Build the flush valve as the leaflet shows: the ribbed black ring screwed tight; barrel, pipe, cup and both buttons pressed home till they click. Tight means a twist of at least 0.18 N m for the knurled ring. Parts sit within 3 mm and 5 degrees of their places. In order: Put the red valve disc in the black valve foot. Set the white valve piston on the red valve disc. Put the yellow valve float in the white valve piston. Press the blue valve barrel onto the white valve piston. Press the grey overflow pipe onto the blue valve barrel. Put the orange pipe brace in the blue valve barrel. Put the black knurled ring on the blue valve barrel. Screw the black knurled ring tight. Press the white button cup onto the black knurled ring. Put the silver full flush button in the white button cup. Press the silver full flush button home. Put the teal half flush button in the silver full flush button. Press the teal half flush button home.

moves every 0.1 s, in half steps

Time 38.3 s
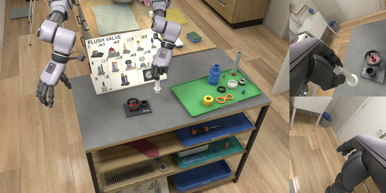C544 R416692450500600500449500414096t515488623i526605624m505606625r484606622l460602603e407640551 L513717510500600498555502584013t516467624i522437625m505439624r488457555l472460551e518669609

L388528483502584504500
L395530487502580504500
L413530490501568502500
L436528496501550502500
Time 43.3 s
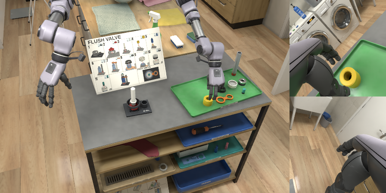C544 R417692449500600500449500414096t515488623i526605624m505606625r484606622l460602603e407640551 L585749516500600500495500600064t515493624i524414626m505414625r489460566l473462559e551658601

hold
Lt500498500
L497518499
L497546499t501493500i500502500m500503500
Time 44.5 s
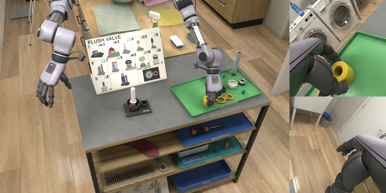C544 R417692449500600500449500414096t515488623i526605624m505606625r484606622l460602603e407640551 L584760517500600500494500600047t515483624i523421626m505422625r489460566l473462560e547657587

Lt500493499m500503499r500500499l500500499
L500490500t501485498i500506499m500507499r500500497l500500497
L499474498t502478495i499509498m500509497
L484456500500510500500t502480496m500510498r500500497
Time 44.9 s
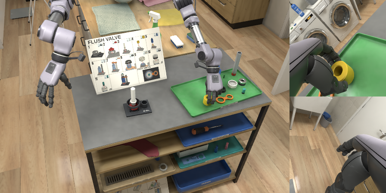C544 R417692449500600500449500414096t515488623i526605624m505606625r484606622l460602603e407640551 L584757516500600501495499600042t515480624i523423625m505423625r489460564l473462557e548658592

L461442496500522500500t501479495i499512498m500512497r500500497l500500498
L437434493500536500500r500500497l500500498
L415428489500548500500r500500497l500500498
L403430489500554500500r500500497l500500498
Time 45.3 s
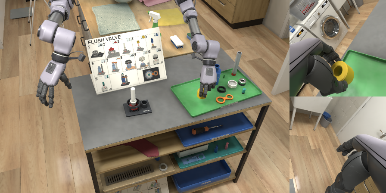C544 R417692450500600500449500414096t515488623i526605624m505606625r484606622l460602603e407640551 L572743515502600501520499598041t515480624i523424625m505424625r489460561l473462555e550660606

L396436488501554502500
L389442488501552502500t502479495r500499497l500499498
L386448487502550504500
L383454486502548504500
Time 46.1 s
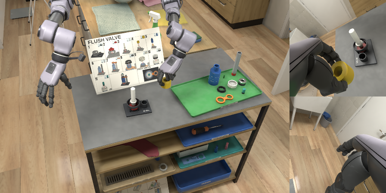C544 R417692449500600500449500414096t515488623i526605624m505606625r484606622l460602603e407640551 L523723510502600500579498561041t514480624i523424625m505424625r488458556l472460551e531666601

L373480485501542502500
L375488484501540502500
L379496486500538500500
L394504489500534500500
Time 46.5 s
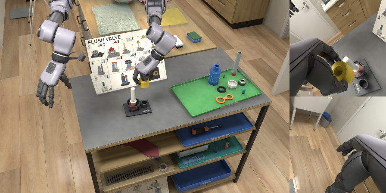C544 R417692449500600500449500414096t515488623i526605624m505606625r484606622l460602603e407640551 L496720507502600500594498534041t515480624i523424625m505424625r488457555l472460551e509667591

L427510492500524500500
L461510496500514500500
L483504498
hold
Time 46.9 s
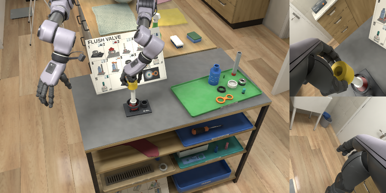C544 R417692449500600500449500414096t515488623i526605624m505606625r484606622l460602603e407640551 L486722506502600499597498522041t515480624i523424625m505424625r488457555l472460551e501665587

hold
hold
L504504500501500502500
L506508499
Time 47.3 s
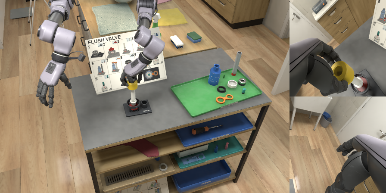C544 R416692449500600500449500414096t515488623i526605624m505606625r484606622l460602603e407640551 L486722506501600500597499522041t515480624i523424625m505424625r488457555l472460551e502665587

L504514500
L500524500
L500538500
L502550499
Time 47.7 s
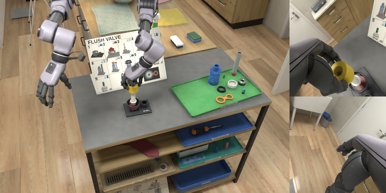C544 R417692449500600500449500414096t515488623i526605624m505606625r484606622l460602603e407640551 L486729505501600500597499522041t515480624i523424625m505424625r488457555l472460551e503665586

L500560500t501479495
L500562500
L500554500
L500544500t501484497i499508499m500508498
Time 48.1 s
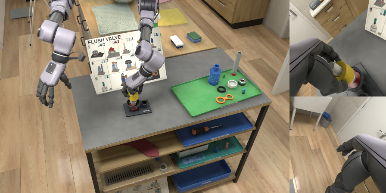C544 R417692449500600500449500414096t515488623i526605624m505606625r484606622l460602603e407640551 L486741505501600500597499522041t515480624i523424625m505424625r488457555l472460551e504663582

L501532502t500495500i500503500m500503500
L500518500t500501500i500499500m500499500
L500508500m500500499
Lt500499500m500501500
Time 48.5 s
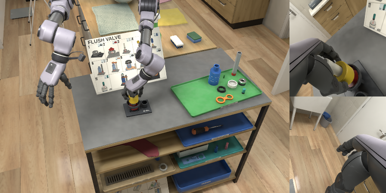C544 R417692449500600500449500414096t515488623i526605624m505606625r484606622l460602603e407640551 L486745505501600500597499522045t515483624i523422625m505423625r488457555l472460551e504663580

Li500501500m500501500
Lt500496500r501503510l501503509
L500500500t500495500i500502500r500502505l500501504
Lt500499500i500501500r500500501l500500501
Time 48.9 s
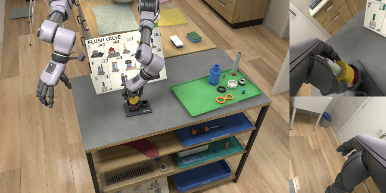C544 R417692449500600500449500414096t515488623i526605624m505606625r484606622l460602603e407640551 L486745505501600500597499522044t515482625i523422625m505423625r489459561l473461556e504663580

Lt500501500i500499500m500499500r500499495l500499495
Lt500502500r500499495l500499496
Lt500502500i500498500m500499500r500499497
Lt500502500i500498500m500499500l500499499
Lt500504500i500497500m500497500r500500501
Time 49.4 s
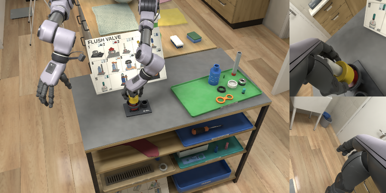C544 R417692449500600500449500414096t515488623i526605624m505606625r484606622l460602603e407640551 L486745505501600500597499522048t515484625i523420625m505422625r488457556l472460551e504663580

Lr500501505l500501504
Li500499500r500503506
Lm500499500r500502507l500501504
L500496500t500501500i500499500m500499500r500501505l500501504
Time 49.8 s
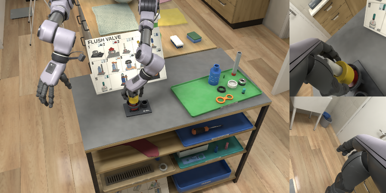C544 R417692449500600500449500414096t515488623i526605624m505606625r484606622l460602603e407640551 L486745505501600500597499522053t515487625i524419625m505419625r489460562l473461555e504663580

L500478500t500503500i500498500m500497500r500500504l500501504
L500456500t500498500i500502500m500502500l500501504
L500434500t501499500i500501500m500501500
L500424500t501493499i500503500m500504500l500501500
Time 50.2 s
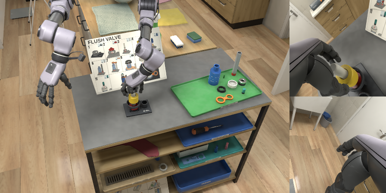C544 R417692449500600500449500414096t515488623i526605624m505606625r484606622l460602603e407640551 L486736505501600499597499522053t515487625i524419625m505419625r489460566l473462559e503664584

L504436503t500499500i500501500m500501500l500501500
L513456507
L542460518502498499500t500493499i500505500m500504499r500500499l500500499
L571460534t500499500i500501500m500501500r500500501l500499500
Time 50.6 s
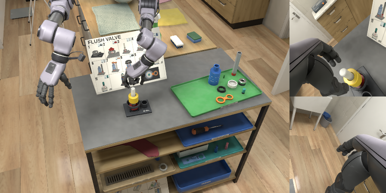C544 R416692449500600500449500414096t515488623i526605624m505606625r484606622l460602603e407640551 L490724507502600499597499523048t515485624i523421625m505421625r489460566l473463559e505666589

L596468546501496502500t500497500i500502500m500502500r500500501
L605478550501496502500t500502500r500500501
L611484554501496502500
L612490555501496502500
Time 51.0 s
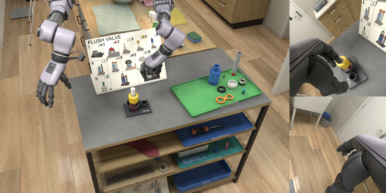C544 R416692449500600500449500414096t515488623i526605624m505606625r484606622l460602603e407640551 L512719518501600500597499526045t515483624i523423625m505423625r489460566l473462559e527667601

L611496554501496502500t500501500
L613500553500494500500
L613504553500494500500
L611508554501494502500
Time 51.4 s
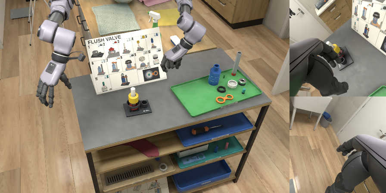C544 R417692450500600500449500414096t515488623i526605624m505606625r484606622l460602603e407640551 L536718530501600500596499529045t515483624i523423625m505423625r489460566l473462559e553658613

L610512552501494502500
L611514554500494500500
L611516554500494500500
L608518553500494500500
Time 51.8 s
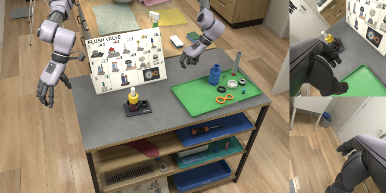C544 R417692450500600500449500414096t515488623i526605624m505606625r484606622l460602603e407640551 L561721541500600500594500534045t515484624i523423625m505423625r489460566l473462559e573643620

L607520551500494500500
L611524554500494500500
L608526553500494500500
L604530548500492500500
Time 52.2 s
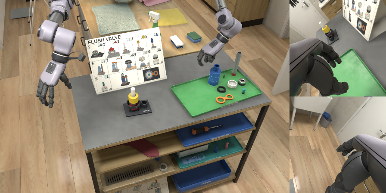C544 R417692449500600500449500414096t515488623i526605624m505606625r484606622l460602603e407640551 L585726553500600500592500538045t515484624i523423625m505423625r489460566l473462559e580633620

L588532541502492499500
L571530534502494499500
L538518520
L510506506502498499500
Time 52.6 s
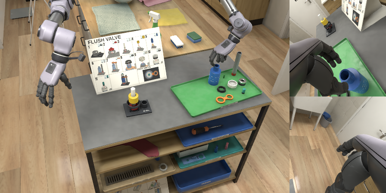C544 R417692449500600500449500414096t515488623i526605624m505606625r484606622l460602603e407640551 L599732560500600500591501542045t515484624i523423625m505423625r489460566l473462559e579636614

L500502500
hold
L502504499t500499500i500502500m500501500
L502528499499502498500t500497500i500501500
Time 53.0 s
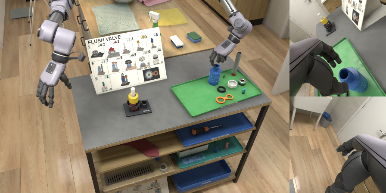C544 R417692450500600500449500414096t515488623i526605624m505606625r484606622l460602603e407640551 L600732560500600501590500543045t515483624i523423625m505423625r489460566l473462559e579636613

L499550498t501490499i500505499m500504499r500500498l500500499
L495548498t500498500i500502500m500502500r500500499l500501500
L499532498t500495500i500503500m500503500
L501516502t501486497i499508499m500508498r500500498l500500498
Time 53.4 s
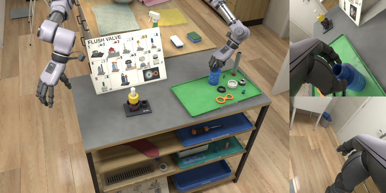C544 R416692449500600500449500414096t515488623i526605624m505606625r484606622l460602603e407640551 L600741560500600500591500542037t515478624i523426625m505426625r489460565l473463559e572642603

L500508500t500499500i500502500m500502500r500500501l500500501
L500502500500500500500i500503501m500503501l500500501
Lt500498500i500501500m500500501l500500501
Lt501482496i499508498m500507498r500500498l500499498
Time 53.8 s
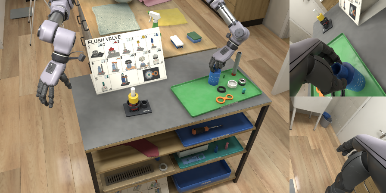C544 R417692449500600500449500414096t515488623i526605624m505606625r484606622l460602603e407640551 L599742560500600500591500542030t515475624i523430626m505430625r489460566l473463560e572643602

Lt503469489i499515495m500514494r500500497l500500497
L502498499t503470488i499517495m500514494
L502484499t504470488i499518494m500515494r500500497l500500498
L499468498i498519495r500500497l500500498
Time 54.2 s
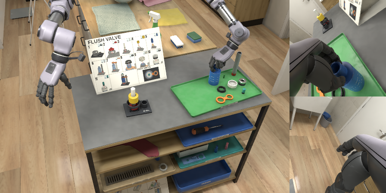C544 R416692449500600500449500414096t515488623i526605624m505606625r484606622l460602603e407640551 L599741559500600500591500542023t515470623i523430625m505432624r489460563l473463556e573642604

L482458492l500500498
L460454481m500514495r500500497l500500498
L433448468
L411440457r500499497l500499498
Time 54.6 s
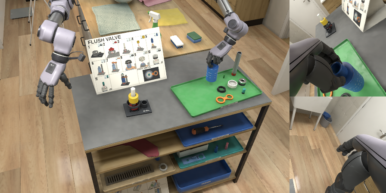C544 R417692450500600500449500414096t515488623i526605624m505606625r484606622l460602603e407640551 L592731556501600500591499542023t514471623i522431625m505433624r489460559l473462554e579636618

L399440452498502501500
L401446451
L398448451499504503500r500499499l500499498
L398452451499506503500
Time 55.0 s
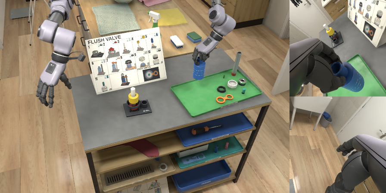C544 R417692449500600500449500414096t515488623i526605624m505606625r484606622l460602603e407640551 L570719546501600500591499541023t514471623i522431625m505433624r488459557l473461552e581632623

L394456448498506501500
L393460449500506500500t505470487r500499499l500499499
L393464449501508502500
L391466446499508503500
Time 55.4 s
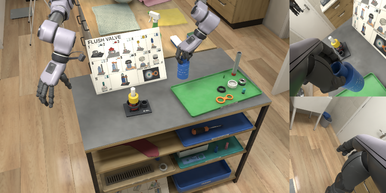C544 R417693450500600500449500414096t515488623i526605624m505606625r484606622l460602603e407640551 L547710535501600500593499536023t515470623i522431625m505433624r488457556l472460551e570645619

L391468446498508501500
L393472449500508500500
L392476447500510500500
L389480446500510500500
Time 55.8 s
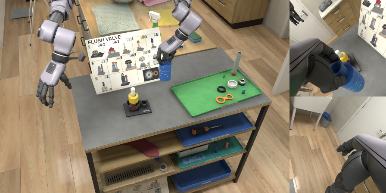C544 R417693450500600500449500414096t515488623i526605624m505606625r484606622l460602603e407640551 L523704523500600499596500530023t515470623i522431625m505433624r488457556l472460550e545662607

L392486447500510500500
L390488448500510500500
L390494448500512500500
L394500451500512500500
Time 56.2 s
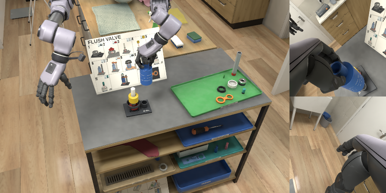C544 R417692449500600500449500414096t515488623i526605624m505606625r484606622l460602603e407640551 L499702512500600500598500522023t515470623i522431625m505433624r488457556l472460550e515667592

L415506460500510500500
L446510477500508500500
L474508489500506500500
hold
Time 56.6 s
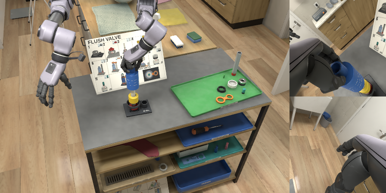C544 R416692449500600500449500414096t515488623i526605624m505606625r484606622l460602603e407640551 L486703506500600500599500515023t515470623i522431625m505433624r488457556l472460550e502664585

L500500500
hold
hold
L504506498502500504500
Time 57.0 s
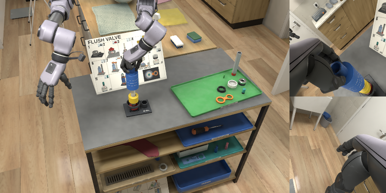C544 R417692450500600500449500414096t515488623i526605624m505606625r484606622l460602603e407640551 L486703506499600500599501515023t515470623i522431625m505433624r488457556l472460550e501664585

L508512498506500506500
L508524498
L504536498
L498550501
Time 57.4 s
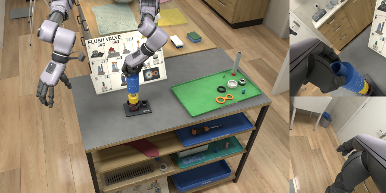C544 R416692450500600500449500414096t515488623i526605624m505606625r484606622l460602603e407640551 L487710505497600503599503515023t515470623i522431625m505433624r488457556l472460550e504664584

L500558500
L500558500
L500552500
L500546500
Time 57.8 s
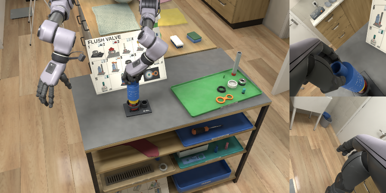C544 R417692449500600500449500414096t515488623i526605624m505606625r484606622l460602603e407640551 L487722505497600503599503515023t515470623i522431625m505433624r488457556l472460550e505664583

L502544499
L502536499
L500528500
L500522500
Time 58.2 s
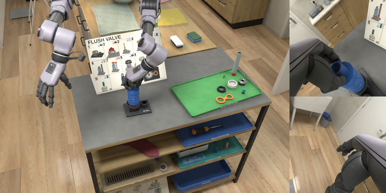C544 R417692450500600500449500414096t515488623i526605624m505606625r484606622l460602603e407640551 L487730505497600503599503515023t515470623i522431625m505433624r488457556l472460550e505664582

L500518500
L503522505
L503528514
L503532519
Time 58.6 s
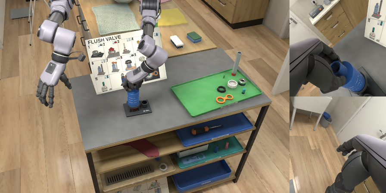C544 R417692449500600500449500414096t515488623i526605624m505606625r484606622l460602603e407640551 L487732505496600502599503515023t515470623i522431625m505433624r488457556l472460550e506663582

L504534520t503470488i499517495
L505530518
L505528518t503473489i499517495m500513495
L502516512t503476491i499516496m500512496
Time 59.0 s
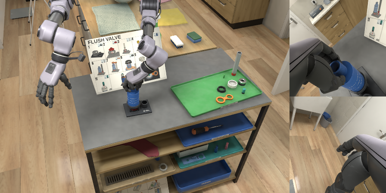C544 R417692449500600500449500414096t515488623i526605624m505606625r484606622l460602603e407640551 L487732505496600501599503516023t515469623i523429625m505432624r488457556l472460550e506664582

L500502504t503478492i499515496
L501494502t503478492
L501490502m500511496
L502490499i499514496
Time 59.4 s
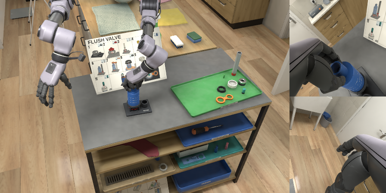C544 R417693450500600500449500414096t515488623i526605624m505606625r484606622l460602603e407640551 L487731506497600502599503515024t515470623i523430625m505432624r488457556l472460550e505664582

Lt503477492
L499496498
hold
Lt503477492i499512497m500510497
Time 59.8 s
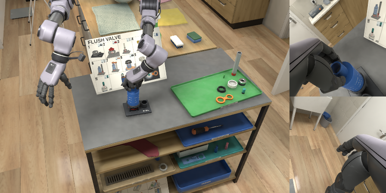C544 R417692450500600500449500414096t515488623i526605624m505606625r484606622l460602603e407640551 L487731506497600502599503515024t515470623i523430625m505432624r488457556l472460550e505664582

hold
hold
Lt503478492
Lt503479492m500509496
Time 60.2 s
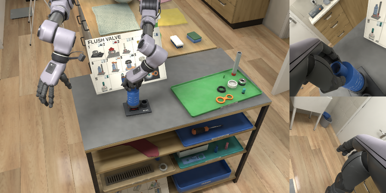C544 R417692450500600500449500414096t515488623i526605624m505606625r484606622l460602603e407640551 L487731506497600502599503515024t515470623i523430625m505432625r488457556l472460550e505664582

Lt502479493m500509497
L499500498t501488497i499506499m500505499
L499502498t500499500i500501500m500501500
L502502499t500501500i500499500m500499500
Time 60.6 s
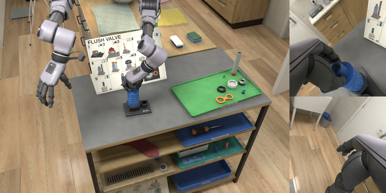C544 R417692450500600500449500414096t515488623i526605624m505606625r484606622l460602603e407640551 L487731505497600502599503515026t515472624i523429626m505432625r488457556l472460550e505663581

hold
Li500499500m500499500
L500500500t500501500i500499500
Lt500503500i500497500m500497500
hold
Lt500503500r500500501l500500501
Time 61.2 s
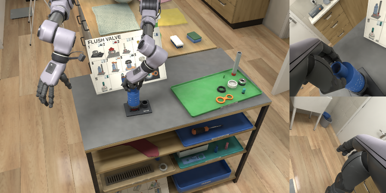C544 R417692449500600500449500414096t515488623i526605624m505606625r484606622l460602603e407640551 L487731505497600502599503515032t515475624i523426625m505428625r488457556l472460550e505663581

Lt500503500i500501500r500501505l500501504
L500490500t500505500i500498500m500498500
L500470500t500505501i500499500r500501505l500501504
L500458500i500499500r500501505l500501505
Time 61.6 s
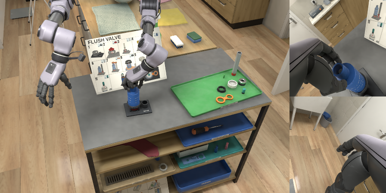C544 R417692449500600500449500414096t515488623i526605624m505606625r484606622l460602603e407640551 L487728505497600502599503515039t515479624i523425626m505426625r488458561l473461554e505664582

L501462502i500501500r500501505
L516472509501492502500r500501504l500501503
L544474519500474500500l500501502
L574478532500454500500
